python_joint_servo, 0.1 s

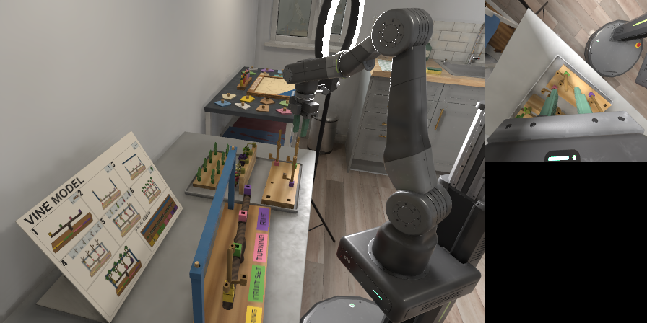R joints 75 30 81 0 69 94, 124 -492 189, 0 0 -100, -19 98 0, 32. Torso joints 408. Base. Camera 742 434 692, -34 -79 -51, -93 37 4
arm.servo_j([1.307, 0.520, 1.411, -0.002, 1.210, 1.649])
arm.gripper.move(0.032)
torso.move(0.408)
base.move(0.000, 0.000, 0.000)

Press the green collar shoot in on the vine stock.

arm.servo_j([1.306, 0.519, 1.412, -0.002, 1.208, 1.650])
